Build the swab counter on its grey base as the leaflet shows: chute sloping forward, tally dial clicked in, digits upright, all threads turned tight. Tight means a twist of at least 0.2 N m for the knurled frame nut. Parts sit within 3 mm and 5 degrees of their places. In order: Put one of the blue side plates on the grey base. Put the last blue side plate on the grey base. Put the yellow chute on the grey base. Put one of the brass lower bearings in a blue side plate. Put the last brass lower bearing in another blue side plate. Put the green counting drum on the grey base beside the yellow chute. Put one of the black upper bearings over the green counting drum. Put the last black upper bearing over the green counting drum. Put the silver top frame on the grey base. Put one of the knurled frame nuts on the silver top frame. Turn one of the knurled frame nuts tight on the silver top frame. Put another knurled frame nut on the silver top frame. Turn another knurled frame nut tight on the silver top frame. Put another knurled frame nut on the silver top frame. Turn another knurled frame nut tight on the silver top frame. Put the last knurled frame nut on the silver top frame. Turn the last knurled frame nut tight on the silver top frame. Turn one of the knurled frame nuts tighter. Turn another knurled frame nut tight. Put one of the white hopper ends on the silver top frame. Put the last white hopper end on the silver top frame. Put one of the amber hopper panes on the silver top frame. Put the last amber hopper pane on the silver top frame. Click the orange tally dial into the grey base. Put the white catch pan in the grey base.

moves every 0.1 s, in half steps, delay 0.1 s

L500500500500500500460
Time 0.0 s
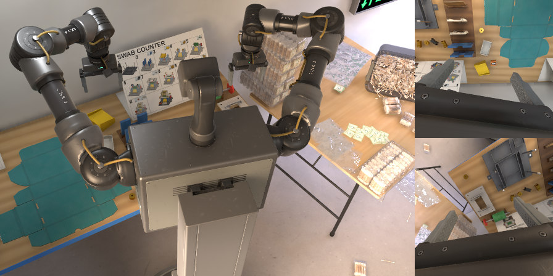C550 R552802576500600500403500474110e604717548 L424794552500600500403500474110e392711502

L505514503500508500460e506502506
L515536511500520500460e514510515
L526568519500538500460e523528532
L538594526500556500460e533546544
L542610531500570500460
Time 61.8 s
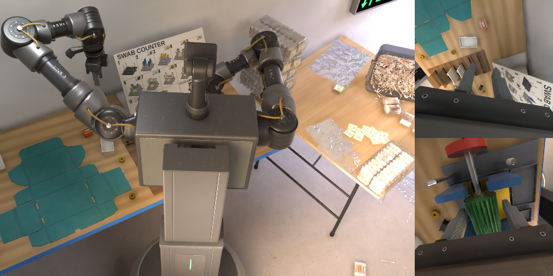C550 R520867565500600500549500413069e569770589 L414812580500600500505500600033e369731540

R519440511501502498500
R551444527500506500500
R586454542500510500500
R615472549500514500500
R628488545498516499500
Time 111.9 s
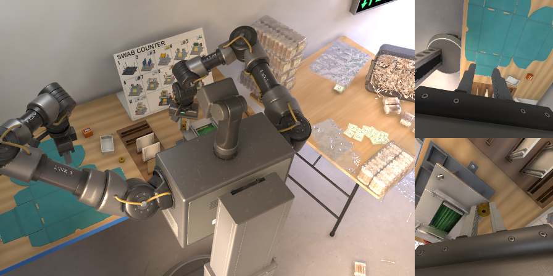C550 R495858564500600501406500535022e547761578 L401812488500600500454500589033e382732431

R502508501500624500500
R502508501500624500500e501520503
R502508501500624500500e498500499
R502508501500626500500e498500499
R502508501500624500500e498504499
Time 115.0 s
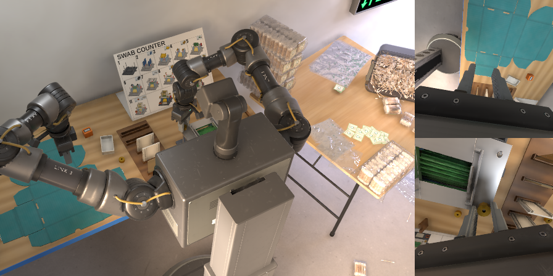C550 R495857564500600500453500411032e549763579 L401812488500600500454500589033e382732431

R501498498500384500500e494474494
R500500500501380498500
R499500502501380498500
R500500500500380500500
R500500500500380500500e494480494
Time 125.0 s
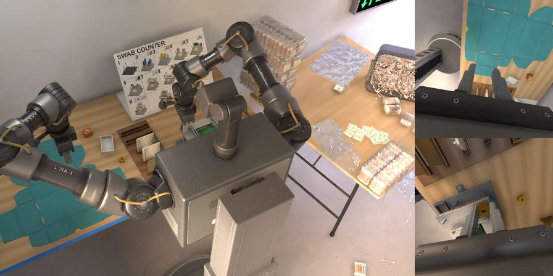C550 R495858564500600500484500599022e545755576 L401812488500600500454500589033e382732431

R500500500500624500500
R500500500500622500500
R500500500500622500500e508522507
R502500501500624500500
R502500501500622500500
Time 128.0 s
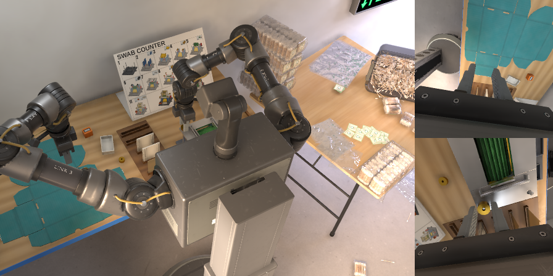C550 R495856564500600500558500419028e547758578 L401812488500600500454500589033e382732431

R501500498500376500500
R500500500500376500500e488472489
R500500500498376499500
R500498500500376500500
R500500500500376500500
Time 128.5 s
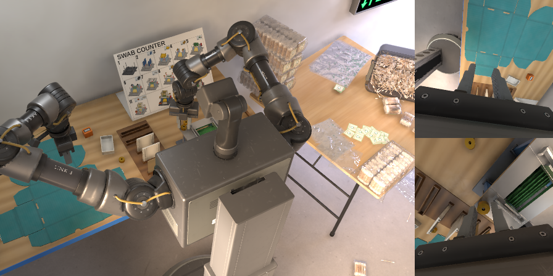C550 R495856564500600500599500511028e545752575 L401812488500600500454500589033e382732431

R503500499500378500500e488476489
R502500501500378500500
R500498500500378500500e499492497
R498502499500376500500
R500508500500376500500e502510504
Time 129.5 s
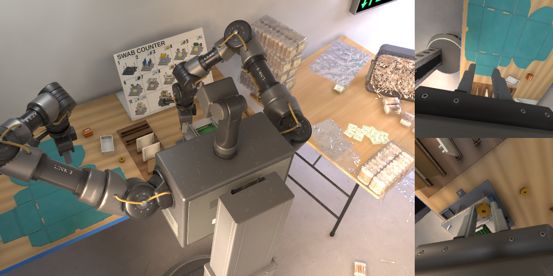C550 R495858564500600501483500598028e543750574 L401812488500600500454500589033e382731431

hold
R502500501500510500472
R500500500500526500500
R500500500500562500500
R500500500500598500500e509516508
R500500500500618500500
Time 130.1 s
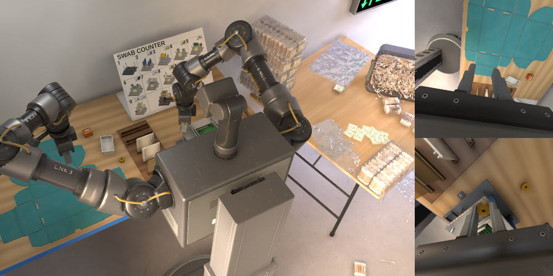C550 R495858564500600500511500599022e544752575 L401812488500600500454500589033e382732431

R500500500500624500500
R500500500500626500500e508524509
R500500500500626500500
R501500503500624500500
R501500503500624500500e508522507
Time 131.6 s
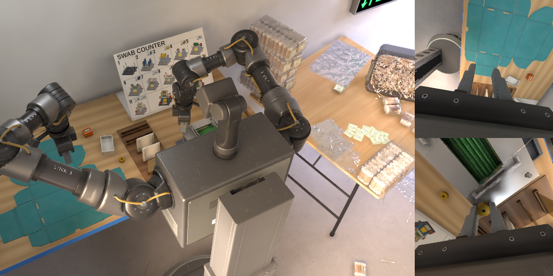C550 R495859564500600500484500401022e548764579 L401813488500600500454500589033e382732431

R504500500500578500500
hold
hold
hold
R504500498500500500510
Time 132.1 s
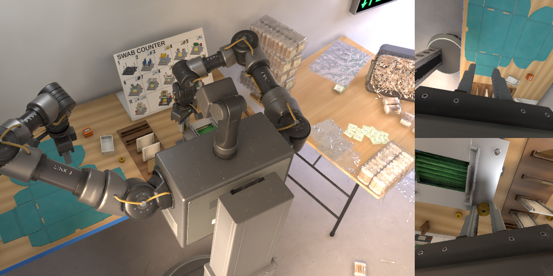C550 R495859564500600500442500418022e549765579 L401812488500600500454500589033e382732431

R504500498500500500507
R503500499500498500500
hold
R500496500
R499480502500498500500e498480496
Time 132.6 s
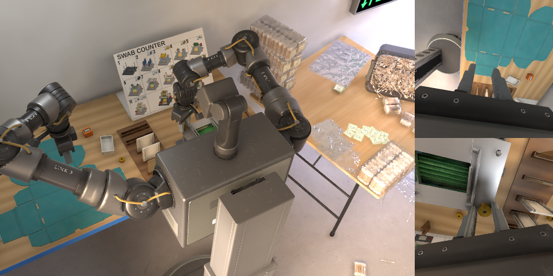C550 R495858564500600500443500418029e549765579 L401812488500600500454500589033e382732431

R501464510500492500500e502468497
R504460537500468500500e513462498
R506472566500444500500e516470500
R507502589500426500500e511490501
R506534598498418499500e499510502
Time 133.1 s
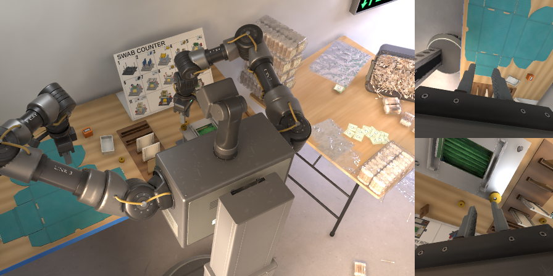C550 R496852575500600500472500404029e552758579 L401812488500600500454500589033e382731431

R508570587498426499500e492532502
R505588572500438500500
R505592556502454501500
R503582543502468501500
R503566531502482501500
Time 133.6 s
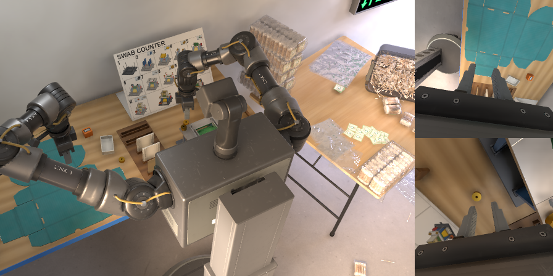C550 R497871593501600499521499402029e548769579 L401812488500600500454500589033e382732431

R501548519
R500526509
hold
hold
hold
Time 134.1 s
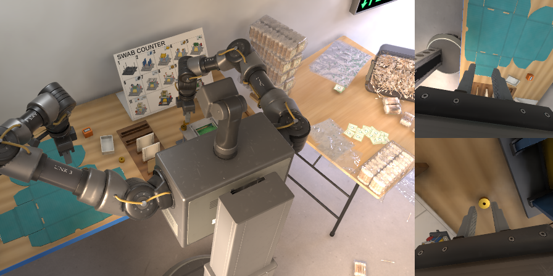C550 R497878595500600500524499403029e546774579 L401812488500600500454500589033e382732431

hold
R500506500500500500517
R500512500
R501522498
R501530498502502501500
R501534498
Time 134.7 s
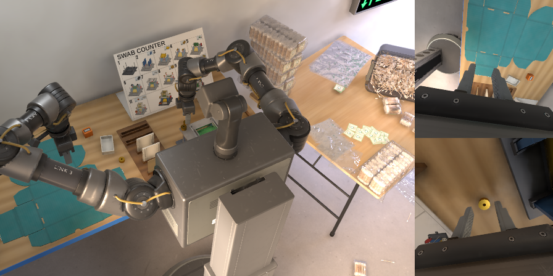C550 R497881595500600500524500403046e546777579 L401812488500600500454500589033e382732431

R500532500
R500520500
hold
hold
hold
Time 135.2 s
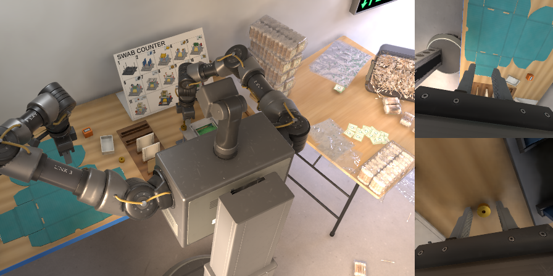C550 R497886595500600500523500403046e545781578 L401812488500600500454500589033e382732431

R502498501500500500460
R502500501500500500460
R500500500500500500460
R500500500500500500465
hold
hold
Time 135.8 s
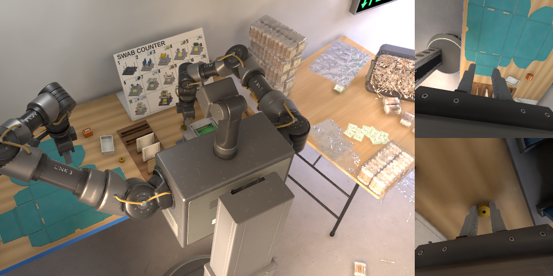C550 R497886595500600500523500403022e545781578 L401812488500600500454500589033e382732431

R500486500
R501462498500498500500
R508436493500478500500
R521420484498444499500
R529422477498414499500
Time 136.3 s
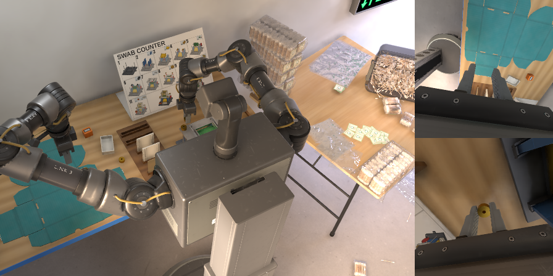C550 R499875594500600500539500408022e549772580 L401812488500600500454500589033e382732431

R535434474498398499500
R535448474500390500500e540456507
R533452475500388500500
R532456477498390499500
R533454478498388499500e538462501
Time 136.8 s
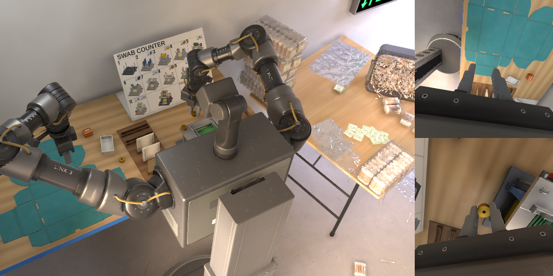C550 R507862588500600500597500475022e558758581 L401812488500600500454500589033e382731431

R533458475498388499500e537464500
R533466475500388500500e535470499
R532474477500388500500e532476500
R533480478500388500500e532482500
R532482477498390499500e532482500
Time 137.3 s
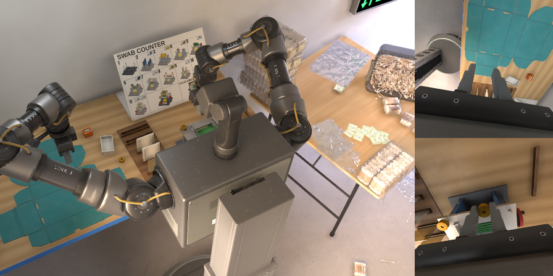C550 R515853582500600500576500565022e567751581 L401812488500600500454500589033e382731431

R533486478498388499500e530494501
R532488477498390499500
R532488477500388500500
R532490477500390500500e528496500
R532490477500388500500e536500502
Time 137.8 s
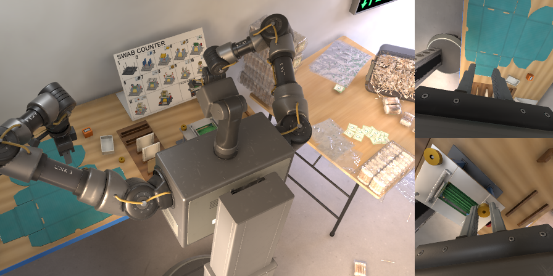C550 R523850576500600500490500600022e575748581 L401812488500600500454500589033e382732431

R533490475498388499500e532494500
R532488477498388499500e525484496
R533490475498390499500e524482495
R533490475500388500500e528486495
R535490474500394500500e537504500
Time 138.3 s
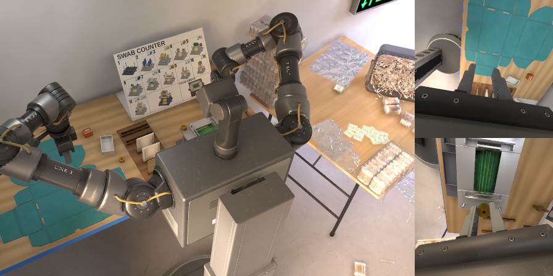C550 R531848570500600500413500549022e582745580 L401812488500600500454500589033e382731431

R538492473498402499500e538510501
R536496472498422499500
R535504474498444499500
R525506480500468500500
R513504489500486500500
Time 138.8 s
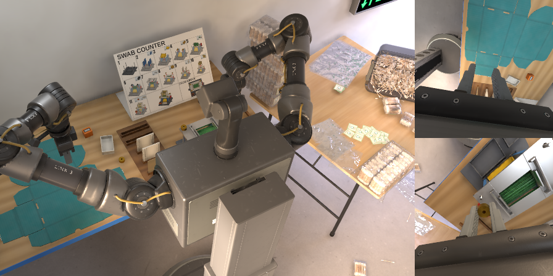C550 R540848564500600500400500491022e590747580 L401812488500600500454500589033e382732431

hold
hold
hold
R500518500
R500534500
R500538500502500501500
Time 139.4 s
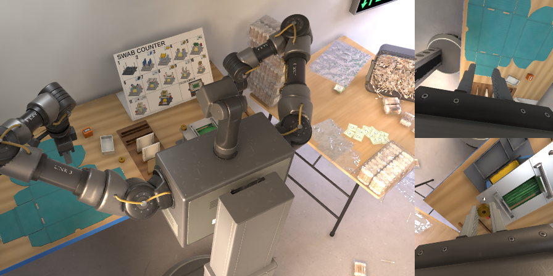C550 R540850563500600500401500489022e589750581 L401812488500600500454500589033e382731431

R500526500
R500516500
R501510498
R500508500
R500506500
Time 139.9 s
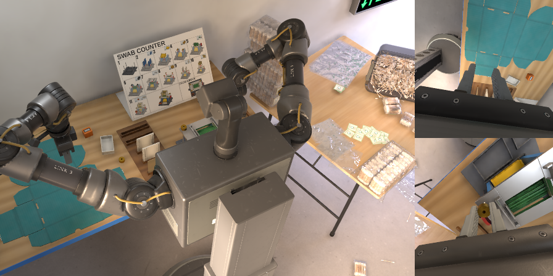C550 R540855563500600501401500489022e589754582 L401812488500600500454500589033e382731431

R500506500
R500508500
R500512500
R500512500500508500500
R500510500500546500500
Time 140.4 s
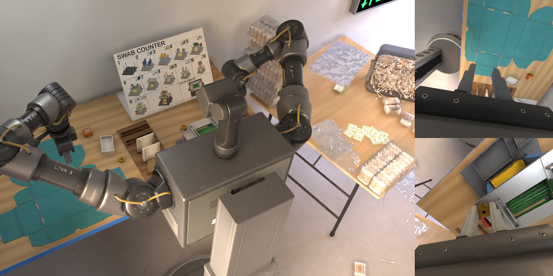C550 R540858563500600500401500490022e588756583 L401812488500600500454500589033e382731431

R502506501501590498500e493502501
R502506501500616500500
R502508501500620500500
R502508501500622500500e493504501
R502506501500622500500
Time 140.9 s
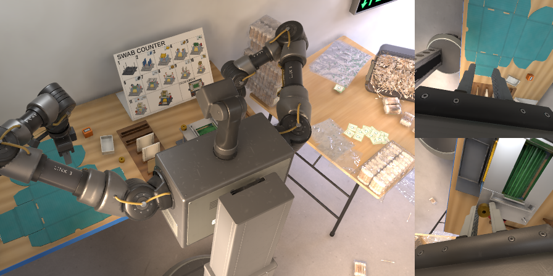C550 R540858563500600500423500564022e588756583 L401812488500600500454500589033e382732431

R502506501500624500500
R502508501500622500500
R502508501500624500500e497506501
R502508501500624500500e497504501
R502508501500624500500e502506501
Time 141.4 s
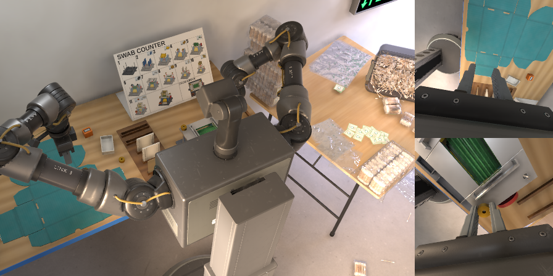C550 R540858564500600500517500599022e587756583 L401812488500600500454500589033e382731431

R502506501500624500500e502508501
R503506499500622500500
R503508499500624500500
R503506499500624500500e502508501
R503506499500624500500
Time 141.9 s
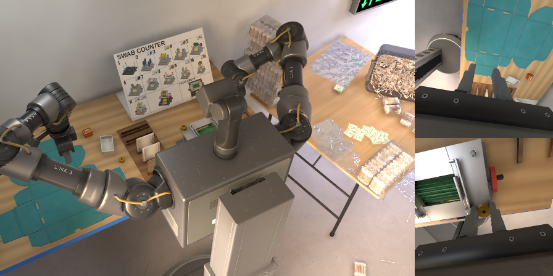C550 R540858564500600500594500535022e589758583 L401812488500600500454500589033e382731431

R503506499500622500500
R503506499500624500500e500506500
R503506499500622500500
R503506499500622500500
R501506498500622500500e502506501
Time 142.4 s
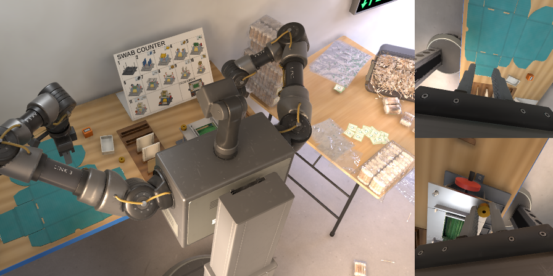C550 R540858564500600500578500437022e590758583 L401812488500600500454500589033e382732431

R501506498500624500500
R501506498500622500500e497504501
R501506498500622500500
R501506498500622500500
R501506498500616500500e497504501
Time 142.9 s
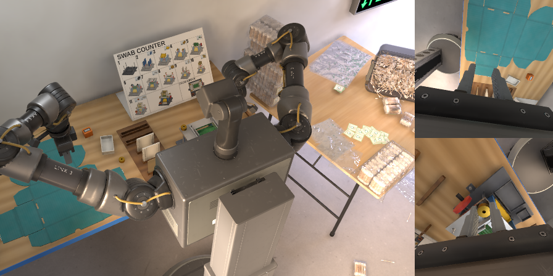C550 R540858564500600500485500401022e590759583 L401812488500600500454500589033e382731431

R500506500500578500500
R500506500500534500500
hold
hold
R500496500500490500510
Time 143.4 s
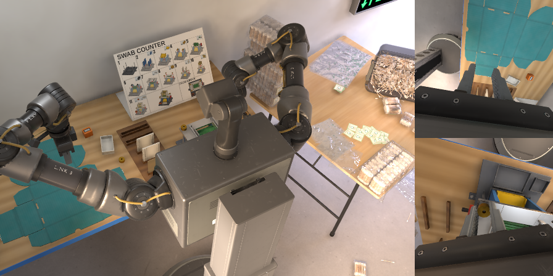C550 R540858564500600500443500418022e590759583 L401812488500600500454500589033e382731431

R499486502500472500506
R499484502500436500500
R500490500500402500500e499488497
R501498498501384498500e496492500
R500500500501378498500
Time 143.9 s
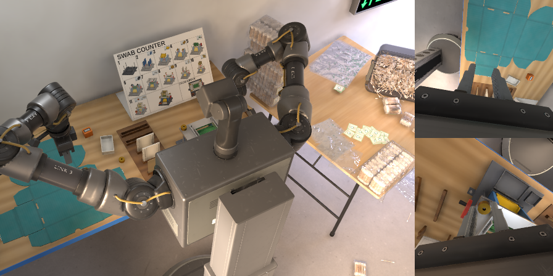C550 R540856564500600500490500401028e590757583 L401812488500600500454500589033e382732431

R500500500500378500500
R500500500500378500500e498498499
R500500500500378500500
R500500500500380500500
R500500500500378500500e500496500
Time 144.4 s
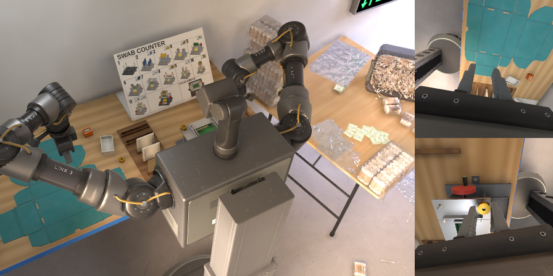C550 R540856564500600500581500441028e590757583 L401812488500600500454500589033e382732431

R500500500500378500500
R500500500500378500500
R501500498500378500500e498498499
R500500500500378500500
R500500500500378500500
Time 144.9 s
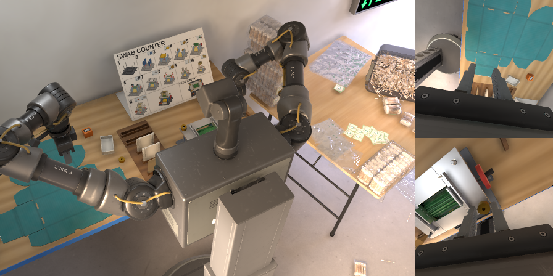C550 R540856564500600500592500540028e589756583 L401812488500600500454500589033e382732431

R500500500500378500500e500498500
R500500500500378500500
R500500500500378500500
R500500500500378500500e500496500
R500500500500378500500
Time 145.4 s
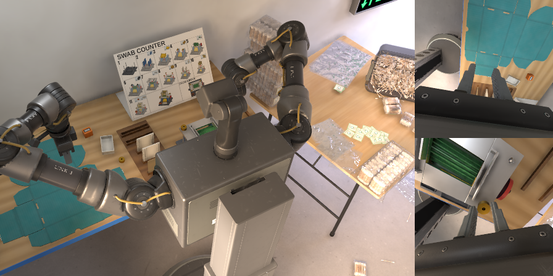C550 R540856564500600500512500599028e589756583 L401812488500600500454500589033e382732431

R500500500500378500500
R500508500500376500500e497502501
R500514500500382500500
R500512500500420500500
hold
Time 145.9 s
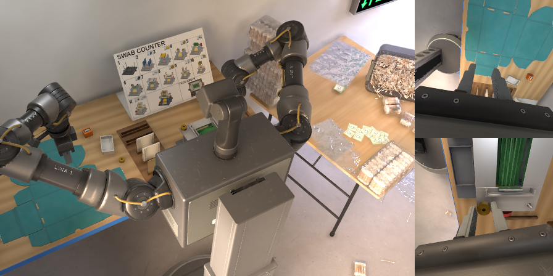C550 R540858564500600500421500561028e588757583 L401812488500600500454500589033e382732431

R500500500500494500500
hold
hold
R500500500500510500472
R500500500500524500500
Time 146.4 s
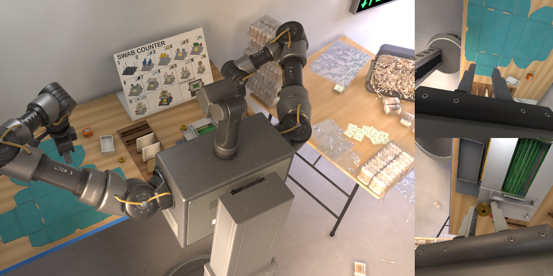C550 R540858564500600500418500557028e588757583 L401812488500600500454500589033e382732431

R500500500500560500500
R500500500500596500500e502500501
R500500500500618500500
R500500500500622500500
R500500500500624500500e500500500
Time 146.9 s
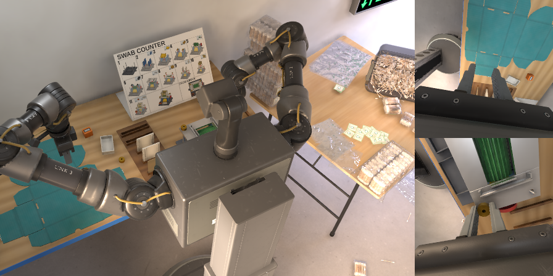C550 R540858564500600500482500598022e588758583 L401812488500600500454500589033e382732431

R500500500500624500500
R500500500500622500500
R500500500500624500500e504502500
R500500500500622500500
R500500500500624500500
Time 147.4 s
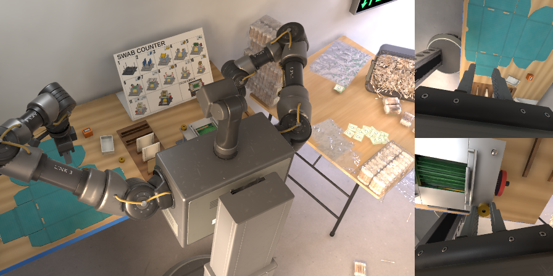C550 R540858564500600500577500564022e589758583 L401812488500600500454500589033e382732431

R500500500500624500500e500500500
R500500500500624500500
R500500500501624498500
R500500500501622498500e499502502
R500500500500622500500
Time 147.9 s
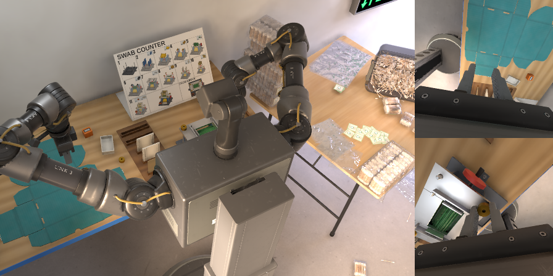C550 R540858564500600500594500465022e589759583 L401812488500600500454500589033e382731431

R500500500500622500500e498498499
R500500500500624500500
R500500500500622500500
R500500500500622500500e502502501
R500500500500624500500
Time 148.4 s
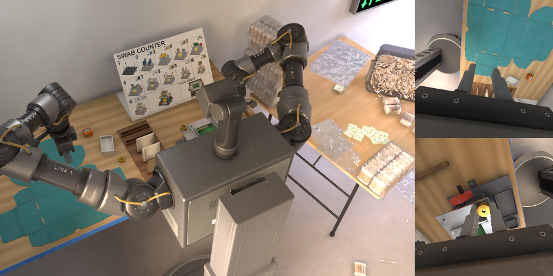C550 R540858564500600500517500401022e589759583 L401812488500600500454500589033e382732431

R500500500500624500500
R500500500500616500500e500500500
R500500500500576500500
R500500500500534500500
hold
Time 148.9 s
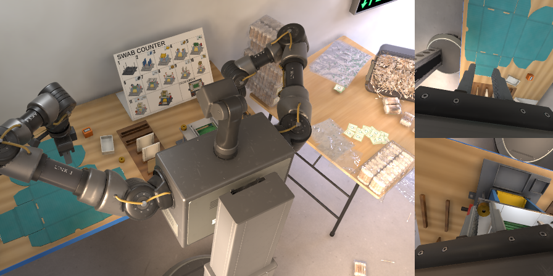C550 R540858564500600500443500418022e589759583 L401812488500600500454500589033e382732431

hold
hold
R500492500500488500510
R500484500500472500506
R500484500500436500500
R501492498500402500500
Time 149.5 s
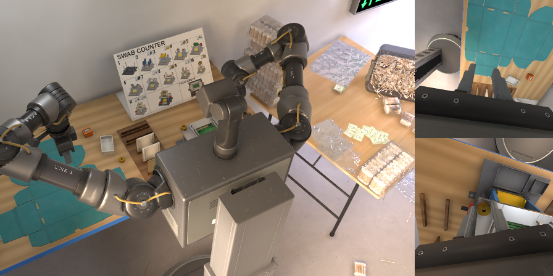C550 R540856564500600500454500411028e590758583 L401812488500600500454500589033e382732431

R503500499500382500500e497494498
R502500501500378500500
R500500500500378500500
R498500499500380500500
R500500500501378498500e493498501
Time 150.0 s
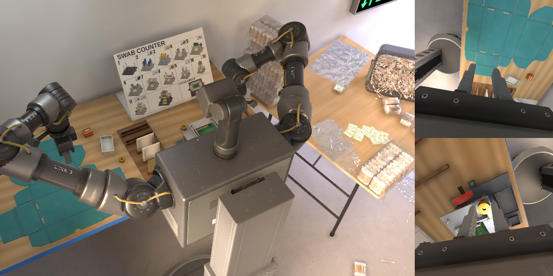C550 R540856564500600500549500413028e590758583 L401812488500600500454500589033e382732431

R502500501501378498500
R500500500500378500500
R500500500500378500500e498496499
R500500500500380500500
R500498500500380500500
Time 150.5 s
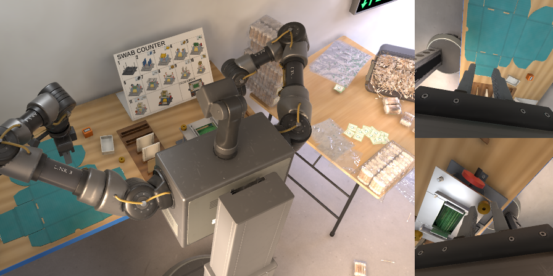C550 R540856564500600500600500499028e589757583 L401812488500600500454500589033e382732431

R501500498500378500500e498498499
R500500500500378500500
R500500500500378500500
R500500500498378499500e500498500
R501500498500378500500
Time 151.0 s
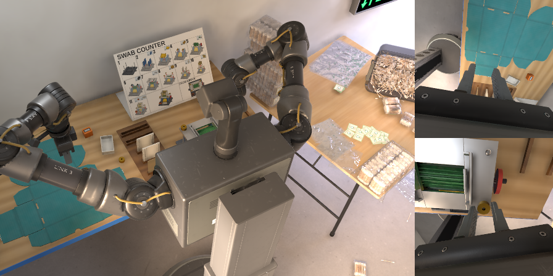C550 R540856564500600500551500586028e589756583 L401812488500600500454500589033e382732431

R500500500500378500500
R500500500500378500500e500496500
R500502500498378499500
R500508500500378500500
R500514500500382500500e501508503
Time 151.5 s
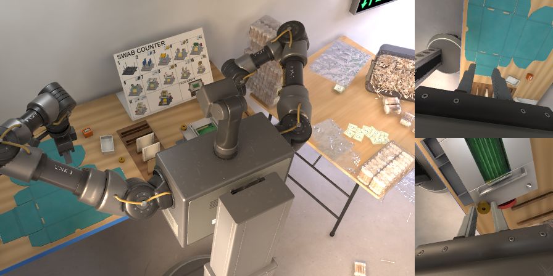C550 R540856564500600500452500588028e589757583 L401812488500600500454500589033e382731431

R500512500500420500500e495504501
hold
hold
hold
hold
